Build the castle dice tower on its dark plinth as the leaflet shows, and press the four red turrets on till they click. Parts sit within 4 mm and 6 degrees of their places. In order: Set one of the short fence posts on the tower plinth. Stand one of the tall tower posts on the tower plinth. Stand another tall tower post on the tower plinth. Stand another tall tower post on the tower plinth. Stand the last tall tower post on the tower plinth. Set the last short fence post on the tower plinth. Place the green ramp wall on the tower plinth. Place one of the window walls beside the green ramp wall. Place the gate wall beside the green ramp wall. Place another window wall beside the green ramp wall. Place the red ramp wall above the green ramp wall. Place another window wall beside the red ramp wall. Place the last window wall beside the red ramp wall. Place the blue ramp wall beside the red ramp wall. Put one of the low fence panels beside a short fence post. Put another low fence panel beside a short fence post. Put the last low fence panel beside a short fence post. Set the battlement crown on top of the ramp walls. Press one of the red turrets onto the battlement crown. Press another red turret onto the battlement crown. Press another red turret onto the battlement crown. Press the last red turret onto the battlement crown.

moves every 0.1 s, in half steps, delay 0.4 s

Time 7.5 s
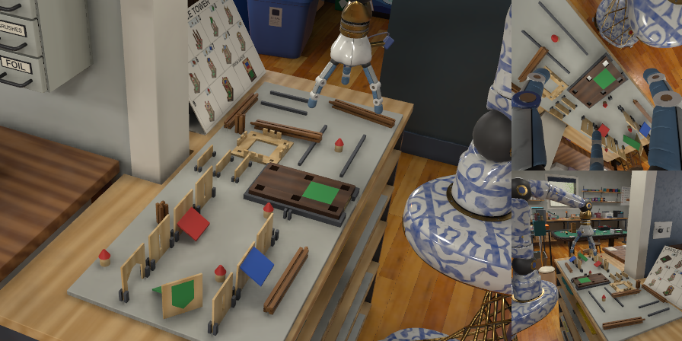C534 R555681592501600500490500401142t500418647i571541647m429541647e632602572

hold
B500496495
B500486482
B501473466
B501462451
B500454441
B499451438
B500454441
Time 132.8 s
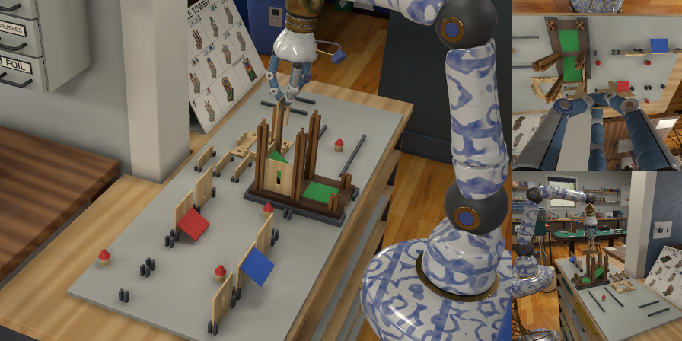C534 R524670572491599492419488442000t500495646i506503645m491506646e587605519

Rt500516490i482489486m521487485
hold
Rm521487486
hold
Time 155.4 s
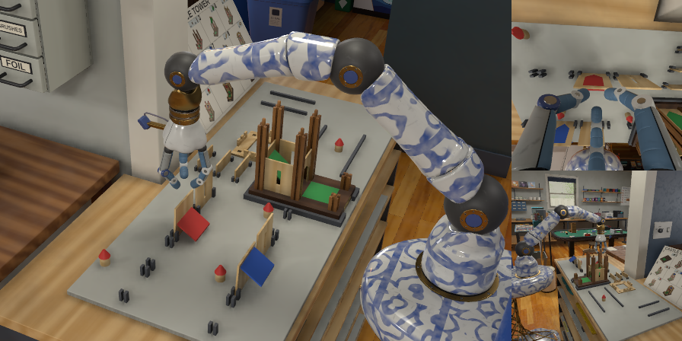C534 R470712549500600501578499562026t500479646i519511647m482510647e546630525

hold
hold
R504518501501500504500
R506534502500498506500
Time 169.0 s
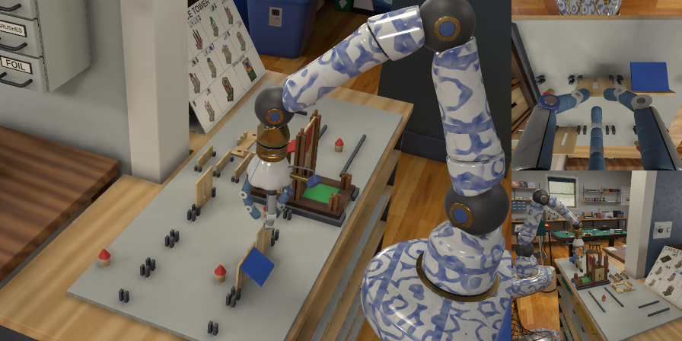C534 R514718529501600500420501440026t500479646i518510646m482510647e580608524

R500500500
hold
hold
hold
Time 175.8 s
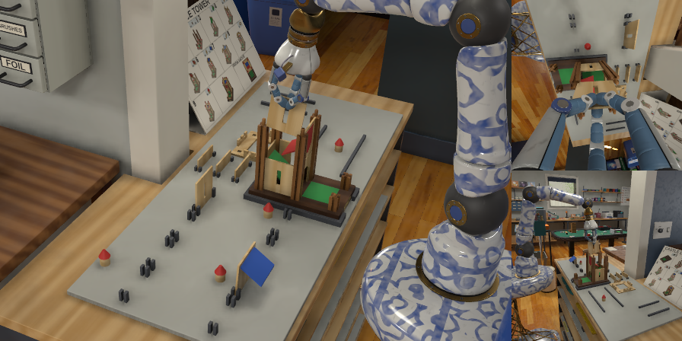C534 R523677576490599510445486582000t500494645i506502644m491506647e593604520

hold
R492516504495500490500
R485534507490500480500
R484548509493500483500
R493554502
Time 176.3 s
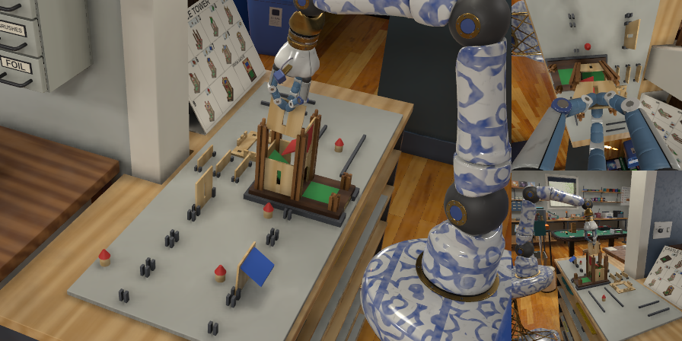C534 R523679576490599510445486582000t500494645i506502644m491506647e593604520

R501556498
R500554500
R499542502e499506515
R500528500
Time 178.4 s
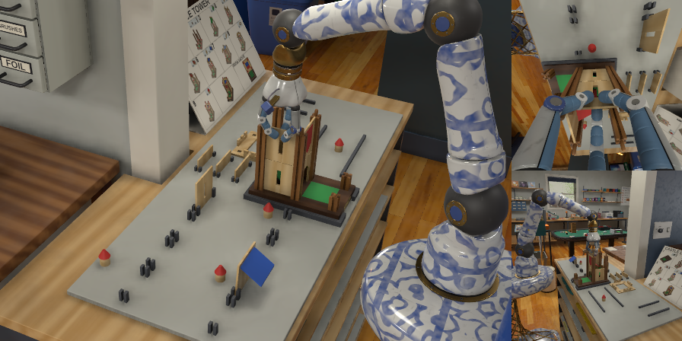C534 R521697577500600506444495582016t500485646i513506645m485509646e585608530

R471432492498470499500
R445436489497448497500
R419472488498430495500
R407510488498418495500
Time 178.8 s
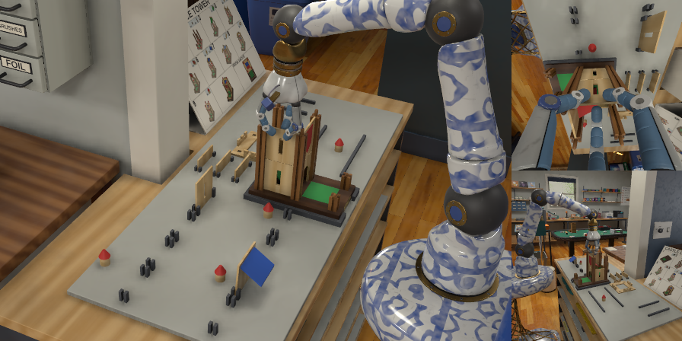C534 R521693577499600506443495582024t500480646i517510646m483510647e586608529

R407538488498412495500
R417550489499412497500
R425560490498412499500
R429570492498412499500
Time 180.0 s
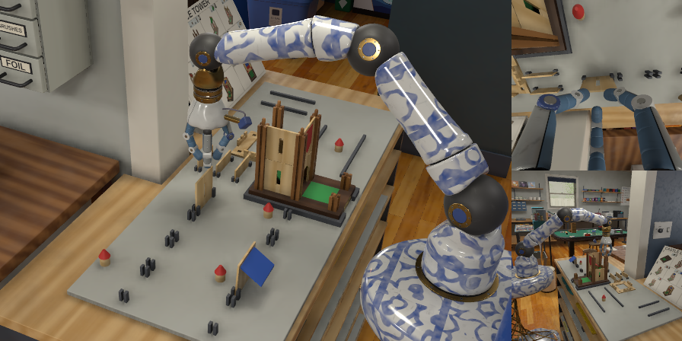C534 R481712571501600500417501444026t500479646i518510646m482510647e558632549

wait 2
R500518500500498500500
R499536502499498497500
R499542502
R499534502
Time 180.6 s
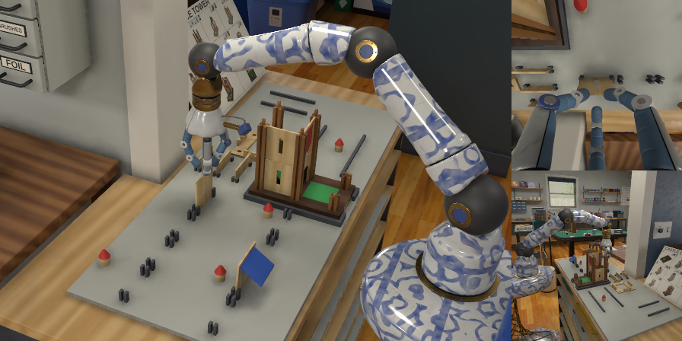C534 R480715571501600500420500440026t500479646i518510646m482510647e557634550

R500520500
hold
hold
hold
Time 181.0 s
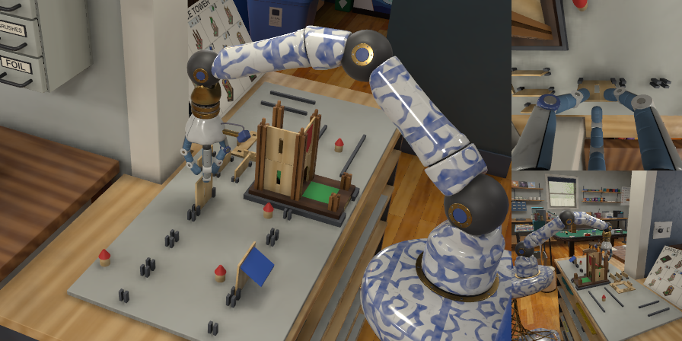C534 R480721571502600499420501440026t500479646i518510646m482510647e555637551

R498498499t500502500i499499500m502498500
Rt500505500i497498500m504497500
hold
Rt500505500i496498500m505498500
Rt500505500i496498500m505498500
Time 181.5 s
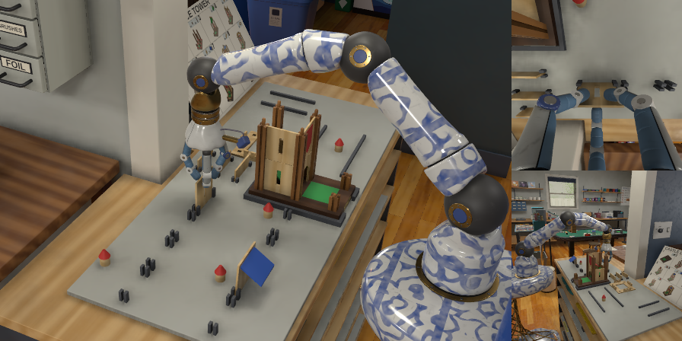C534 R480724571502600499420501440026t500479646i518510646m482510647e555638552

Rt500505500i496498500m505498500
Rt500505500i496498500m505497500
Rt500505500i496498500m505497500
Rt500499500i496497500m501499499
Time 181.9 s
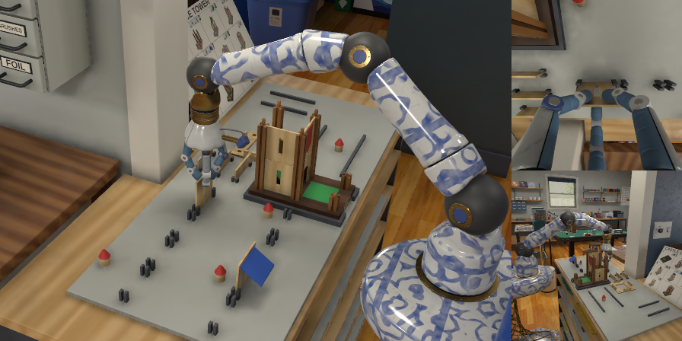C534 R480724571502600499420501440017t500484646i515509646m486508647e555638551

Rt500499500i496497500
Ri495497500
R500498500i495498500
R500486500t500505497i494497496m507496496
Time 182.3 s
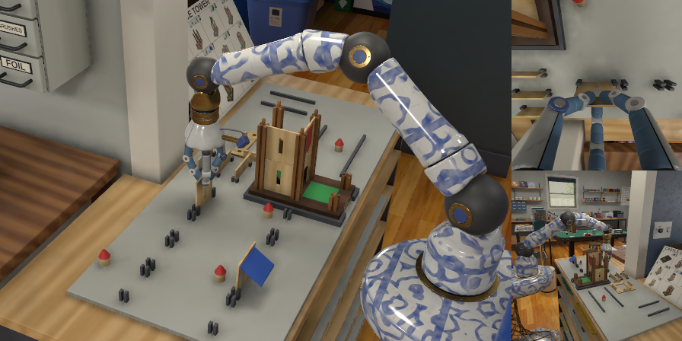C534 R480724571502600499420501440008t500489647i511507647m490506648e555638551

R500474500t500514493i484492488m518490489
R501460498t500521488i475487479m527485480
R501454498t500521487i474487478m529484478
R501466498i475487479
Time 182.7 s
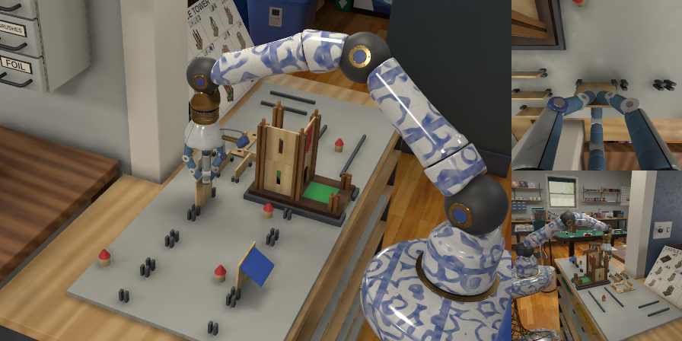C534 R480724571502600499420501440006t500488647i508504648m489506647e555638551

hold
Rm527484478
hold
hold
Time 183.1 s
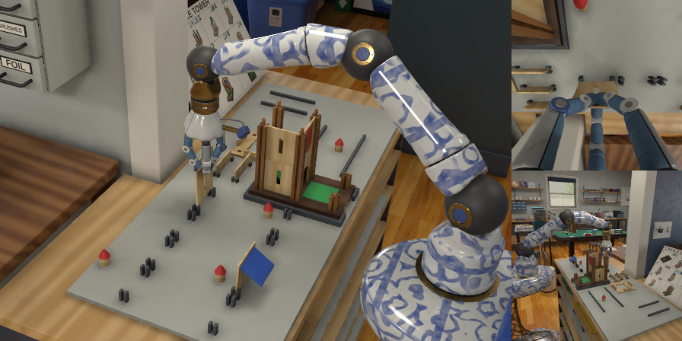C534 R480716571502600499420501439000t500493645i505502645m491505646e556635550

hold
R504468501500490500500
R507434505500480500500
R516404510498466499500
R524390515496454499500
R539388522497444497500
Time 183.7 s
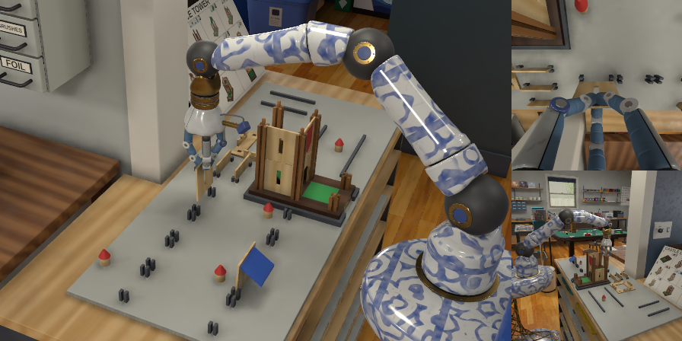C534 R480715571502600499420501440000t500493645i505502645m491505646e556635550

R549390528497438497500
R560398534494434498500
R568408541494430498500
R579418547494428498500
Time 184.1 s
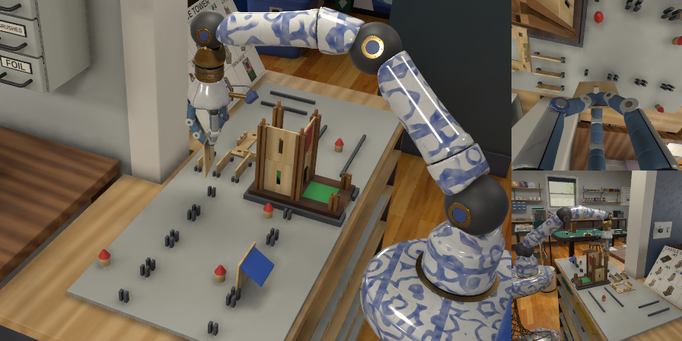C534 R483697573502600498436500423000t500493645i505502645m491505646e559631549

R586428550494428498500e543488522
R593442555494432500500
R597456560494434500500
R600480559494440500500
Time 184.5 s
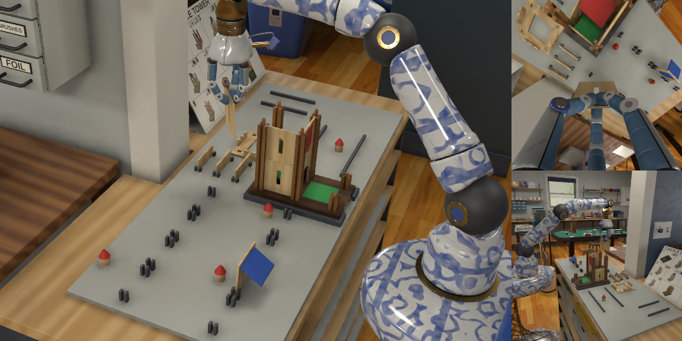C534 R494675579504600496479497402000t500493645i505502645m491505646e566627550

R594508557494448498500
R571534545496460499500
R540546525498474499500
R516534510500488500500
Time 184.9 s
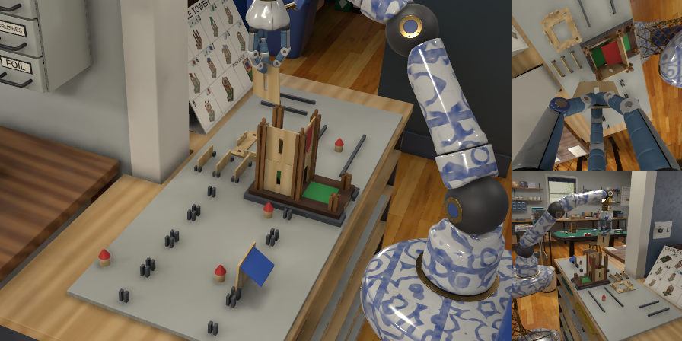C534 R514662591505600494529493404000t500493645i505502645m491505646e576624554

R504512501500496500500
hold
hold
hold
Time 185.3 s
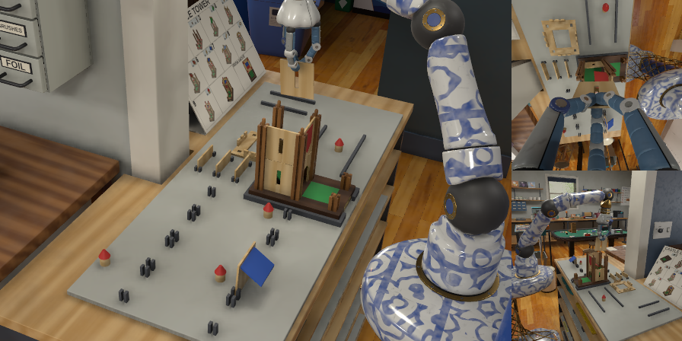C534 R529667600507599492556490417000t500493645i505502645m491505646e588622557

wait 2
R498508499498498499500
R499516497498496499500
R499520497
R501520498
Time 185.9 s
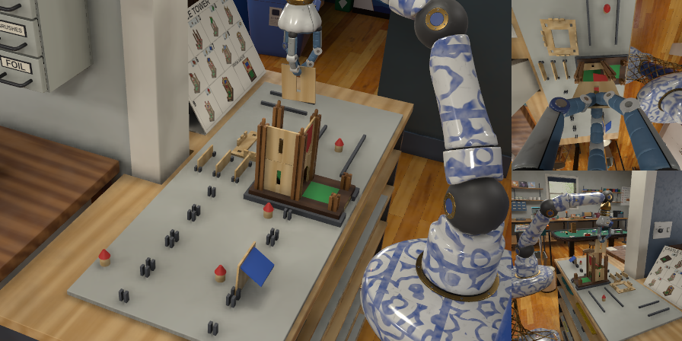C534 R529669600507599493557490418000t500493645i505502645m491505646e589622557

hold
R500504500
hold
hold
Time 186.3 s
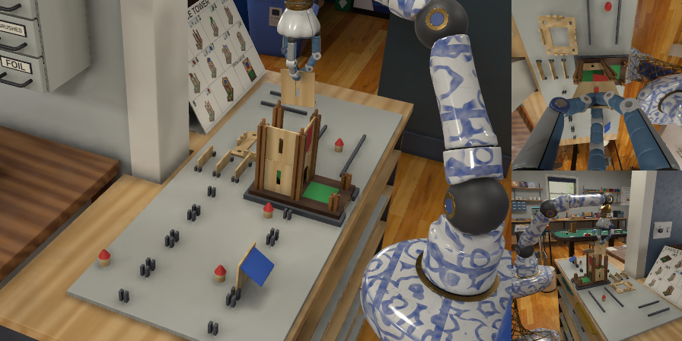C534 R529672600508599492558489420000t500493645i505502645m491505646e589622558

hold
R500502500
R498504499498500499500
R500506500
R500510500
R498510499
R496508501
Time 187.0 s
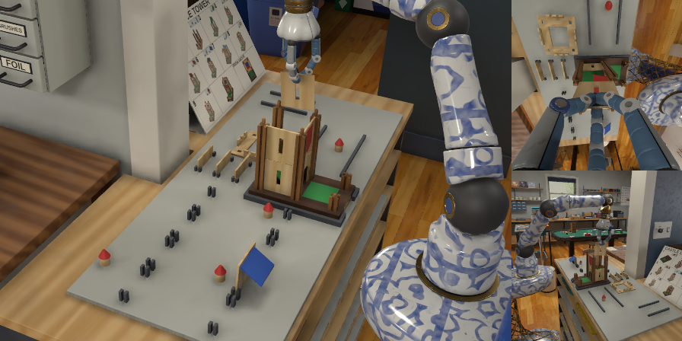C534 R529674600508599492558489420000t500493645i505502645m491505646e590622558

R497508501
R500508500
R502508501
R502508501
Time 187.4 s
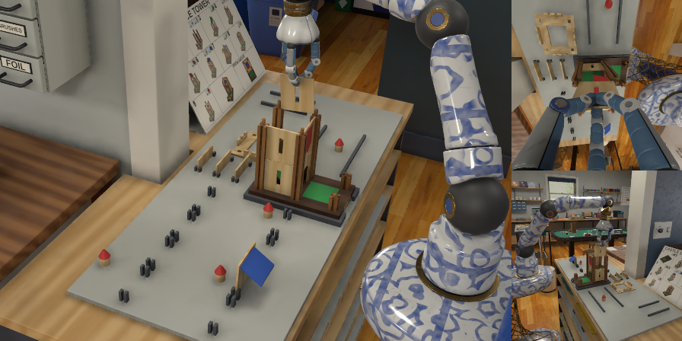C534 R529675600508599491558488420000t500493645i505502645m491505646e590622558

hold
R501502498
hold
hold
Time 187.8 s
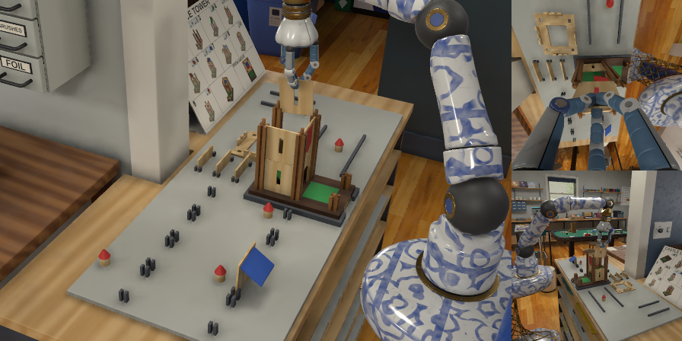C534 R529677600508599491558488420000t500493645i505502645m491505646e590623559

R507514498504500512500
R515532495508500520500e562472480
R517546493507500515500e552482487
R505554498
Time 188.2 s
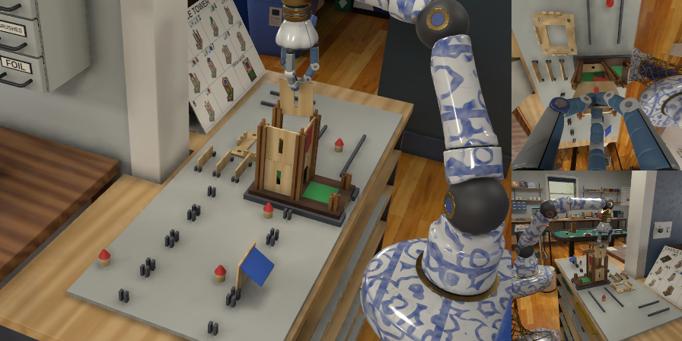C534 R529678600508599491558488420000t500493645i505502645m491505646e590622559

R497556501
R499554502
R502542501
R500528500
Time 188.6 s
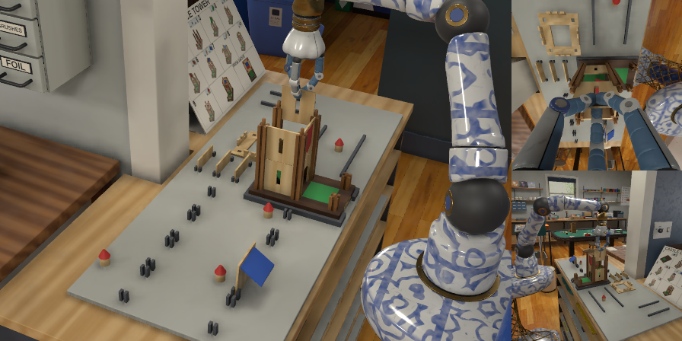C534 R531684599499600495559497419000t500493645i505502645m491505646e598619556

R500514500
hold
R500500500
hold
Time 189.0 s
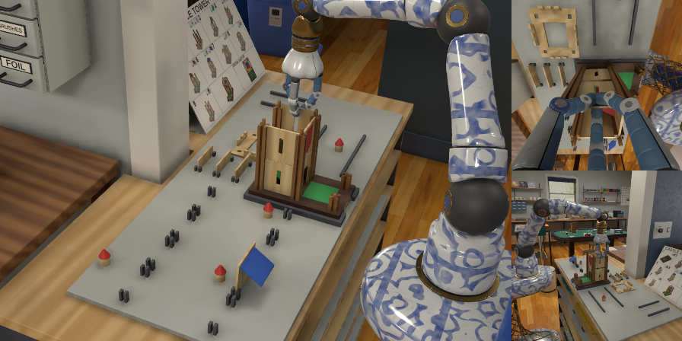C534 R531695599498600495559497419000t500493645i505502645m491505646e599621558

Rt500514491i480490485m521488485
Rt500505497i493496496m508495496
R500498500t500499500i501500500m499500500
Rt500499500i501501500m499501500
Rt500499500i501501500m499501500
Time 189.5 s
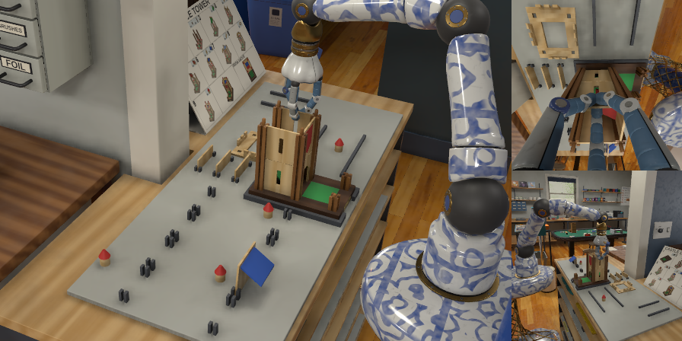C534 R531697599498600495559497419000t500493645i505502645m491505646e599621558

Rt500498499i502501499m499501499
Rt500495500i506504500m496502499
Rt500493501i508506501m494503500
Rt500493501m495503500
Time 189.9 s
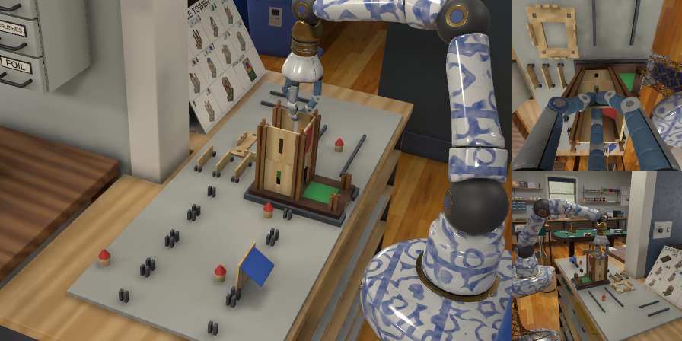C534 R531697599498600495559497419004t500490645i507502646m489507647e599621558

Rm498501501
R500494500t500496500i503503500m499501500
R501468498500506500500t500492500i507505500m494503500
R498440493500516500500t500489501i510506500m491505500
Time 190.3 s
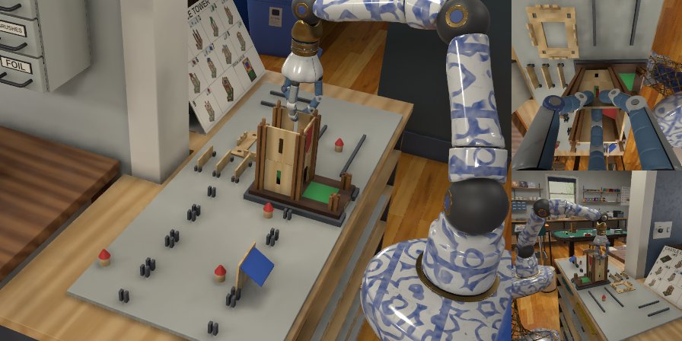C534 R531697599498600495559497419016t500485646i513506646m485509646e599621558

R492424474501544498500
R487422453499572497500
R481442434499588497500t500498500
R476468424499592497500m499501500
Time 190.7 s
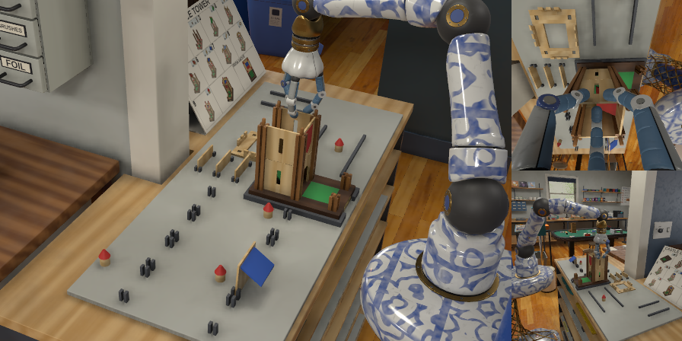C534 R531692599498600495556497417028t500477646i519511646m481511646e599620558

R475492421497594497500
R476504424497594497500
R479512429497594497500
R479514433498594499500
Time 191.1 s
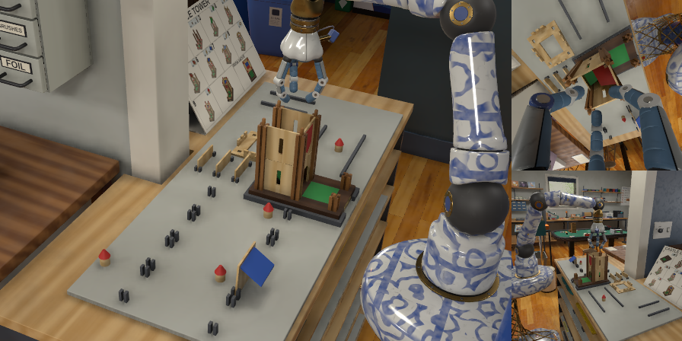C534 R528679588498600497507497400043t500470647i525515646m475515647e597613547

R481518436498594499500
R482520438498594499500
R481520440496592499500
R483522441496592499500
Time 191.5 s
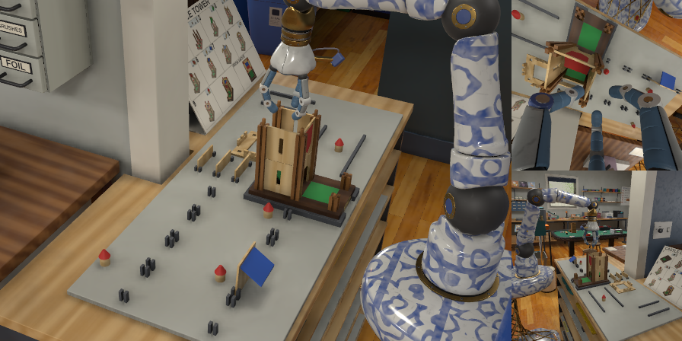C534 R523680572498600497442497418043t500470647i526515646m474515647e594608534

R483524441498594499500
R482524443498596499500
R482524443498594499500
R483526445498594499500
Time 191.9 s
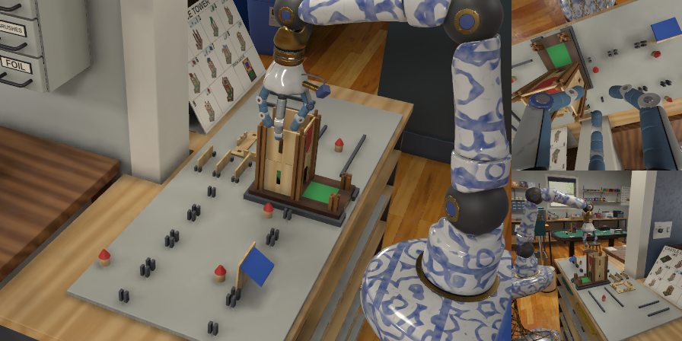C534 R519684559498600498404497473044t500470647i526515646m474515647e592605526

R484526443497594501500
R482528443497594501500
R482530443497594501500e488502498
R482532443497594501500
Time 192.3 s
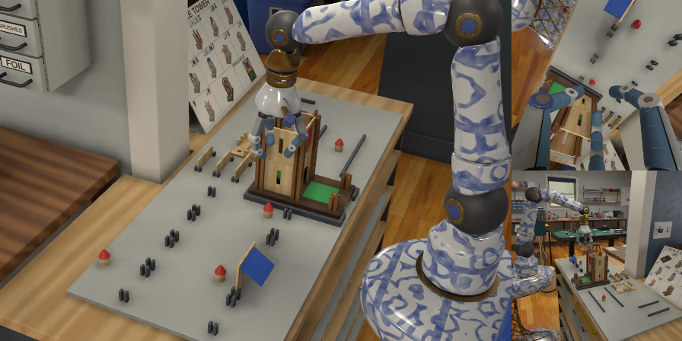C534 R515689547498600499408499540044t500470647i526515646m474515647e590605522

R483532441497594501500
R482534436497594501500
R481540436497594501500
R479544433497596503500
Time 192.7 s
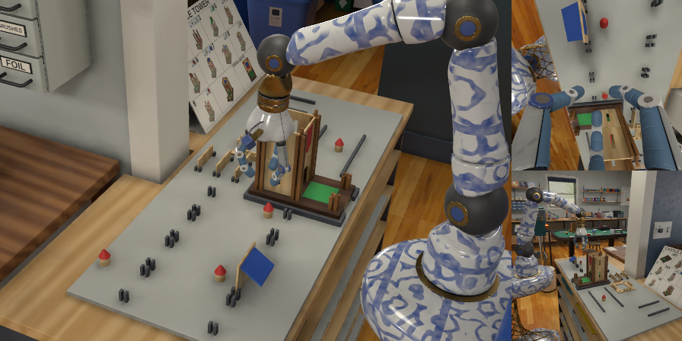C534 R512696535498600500455499589044t500470647i526515646m474515647e588605519

R477550428497596503500
R478554426497590503500
R481556436497576501500
R486550450497558501500
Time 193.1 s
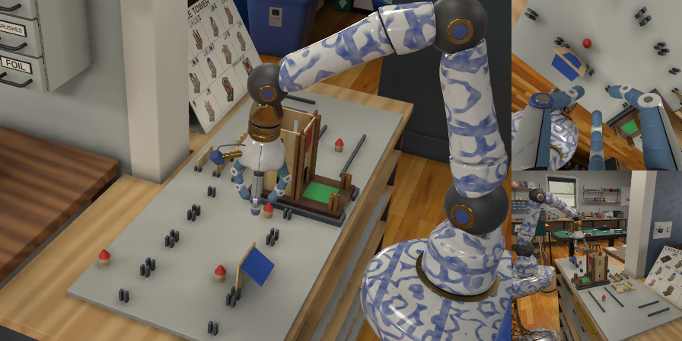C534 R508704522498600501521500598044t500470647i526515646m474515647e583606518

R493530472499532502500
R499510491499512502500
hold
hold
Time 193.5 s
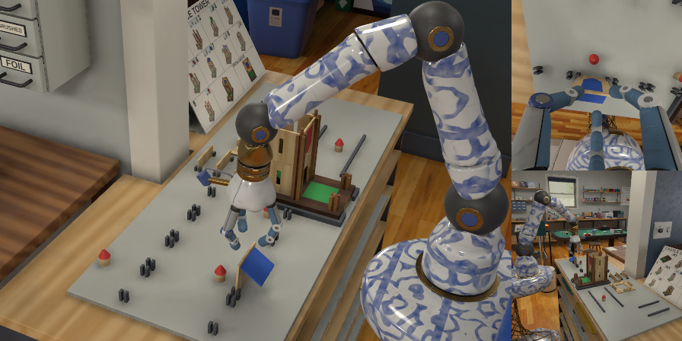C534 R504715508498600501573500569044t500470647i526515646m474515647e574608516

Rt500509500i493496501m490505500
Rt500508503i494497502m485508503
Rt500508502i494497501m485508502
Rt500509501i494496501m485509501
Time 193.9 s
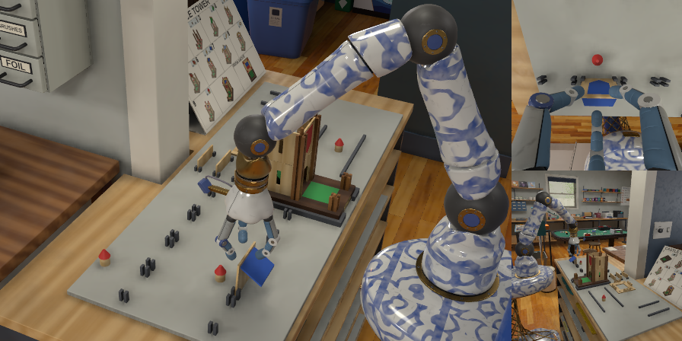C534 R503718506497600501579501561044t500470647i526515646m474515647e571610515

Rt500513498i494496501m485509500
Rt500512498i493496500m485509499
Ri492495499m486508498
Ri491495498
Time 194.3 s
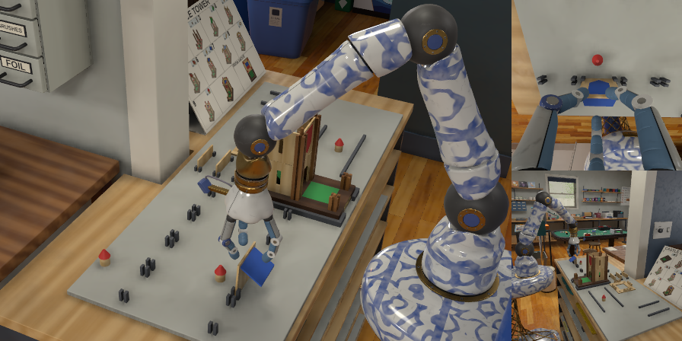C534 R503718506497600501579501561044t500479649i520512648m460523649e572610515

hold
hold
hold
R497518508502502501500
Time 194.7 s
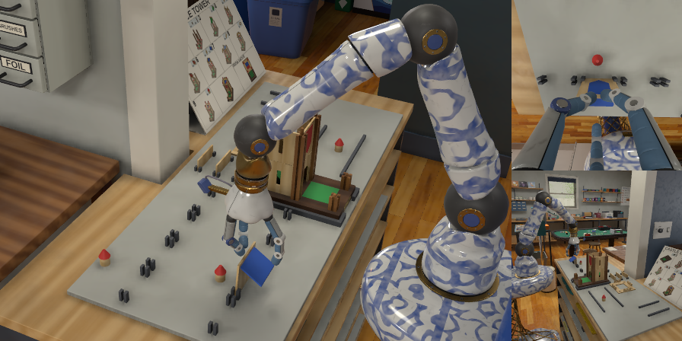C534 R503718506497600501579501561042t500492647i512507648m444532648e572609515

R495536513503504503500
R497542509
R499540504e479512512
R500536500
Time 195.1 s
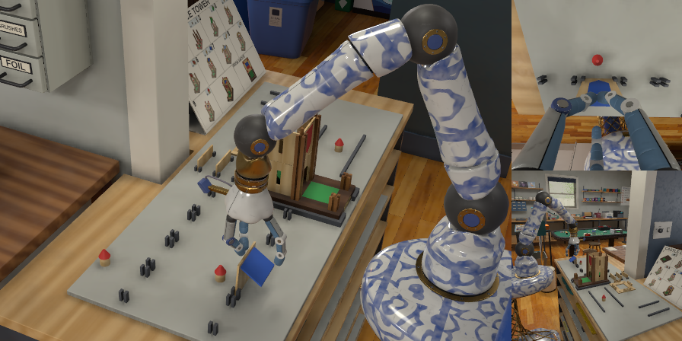C534 R503718506497600501579502561041t500492647i508504647m440534647e572609515

R500534500
R500520500
hold
hold
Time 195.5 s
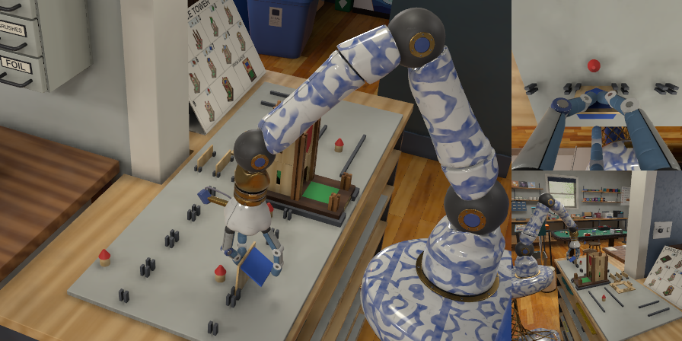C534 R502727507496600502580502560041t500492647i508504647m440534647e567612517

hold
R503500499t500503500i496498500m502499500
R505500498t500504500m503498500
R505498498i496498499m503498500
Rm504498500
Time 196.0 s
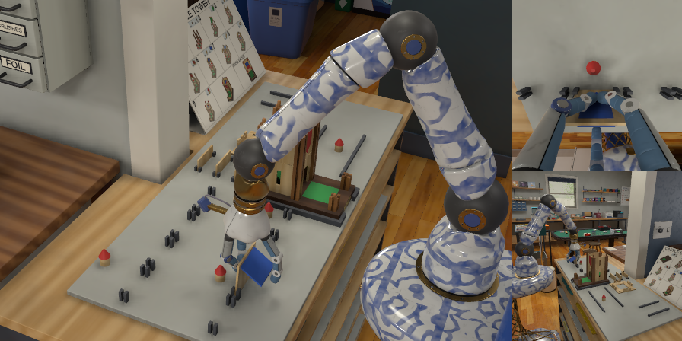C534 R502730508496600502580502560041t500492647i508504647m440534647e565613517

Rm504498500
hold
Rm504498500
Rm504498500
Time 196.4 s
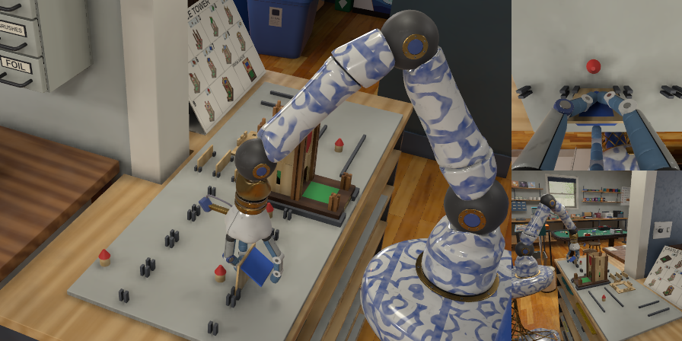C534 R503730507496600502580502560037t500493648i507504649m444532647e565613517

Rm504498500
Rm504498500
R503488499t500510494i487492492m510494500
R503474499t500518489i477487483m522487498
R503458499t500524484i471483475m531482495
R502452501t500517490i478487483m522487498
R500468500i479487485m521488499
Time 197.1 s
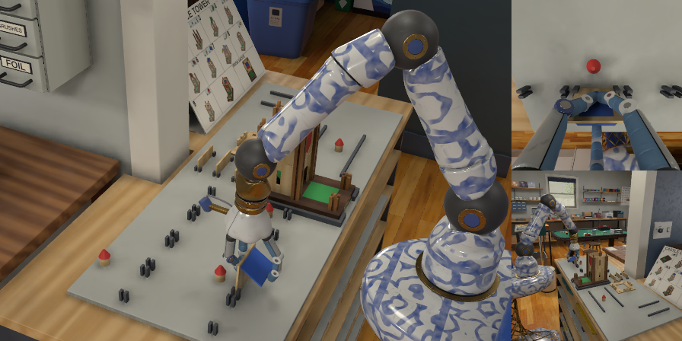C534 R503730507496600502580502560034t500493648i507504648m449530647e565613517

R498486499
hold
R500500500
hold
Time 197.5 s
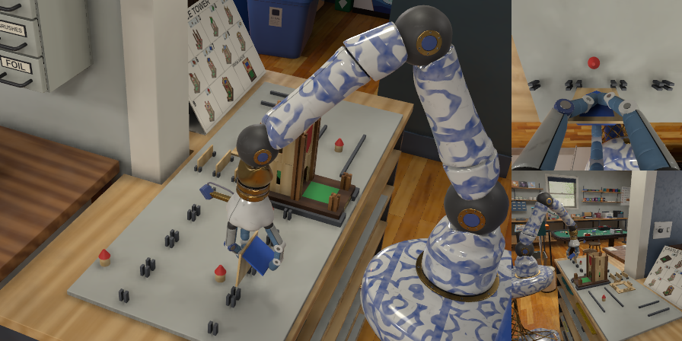C534 R503722507496600502580502560030t500495646i505504647m449529647e570610516

hold
R487490523
R474478548
R465466575498500499500
R462458588498498499500
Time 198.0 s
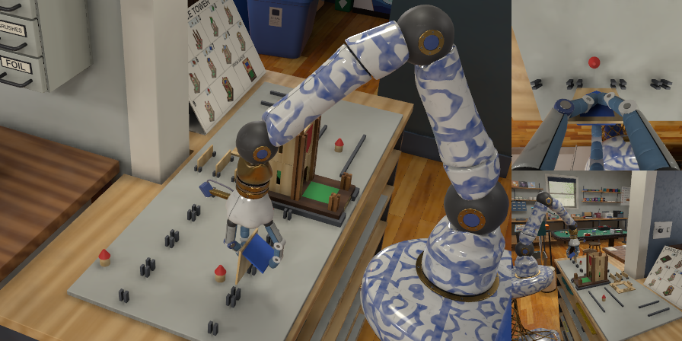C534 R503721507496600502580502560031t500495646i505504648m449529647e570610516

R466454596498498499500e496512541
R470452596498498499500
R476450598498500499500t500518490i477485482m525486498
R482448598498500499500t500520488i474484479m528484496
